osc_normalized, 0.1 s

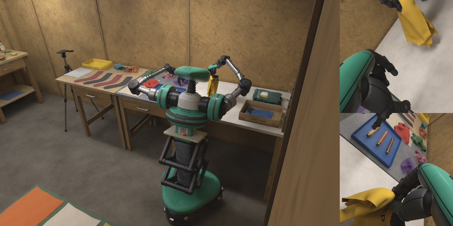R 584 16 243, 14 8 -99, 3 100 9, 0, tips 16 38 124, 21 52 126, 5 52 125, -13 47 122, -28 49 109. L 448 228 200, 14 -10 -99, -81 57 -17, 33, tips 15 -13 125, 15 -80 126, 6 -43 74, -10 -40 66, -22 -39 60. Base. Camera -1395 -652 1164, 74 42 -53, 46 -89 -5

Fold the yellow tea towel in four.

[0.000, 0.000, 0.000, 0.000, 0.000, 0.000, 0.99, 0.000, 0.000, 0.000, 0.000, 0.000, 0.000, 0.000, 0.000, 0.000, 0.000, 0.000, 0.000, 0.000, 0.000, 0.000, 0.000, 0.000, 0.000, 0.000, 0.000, 0.000, 0.30, 0.000, 0.000, 0.000, 0.000, 0.000, 0.000, 0.000, 0.000, 0.000, 0.000, 0.000, 0.000, 0.000, 0.000, 0.000, 0.000, 0.000, 0.000]
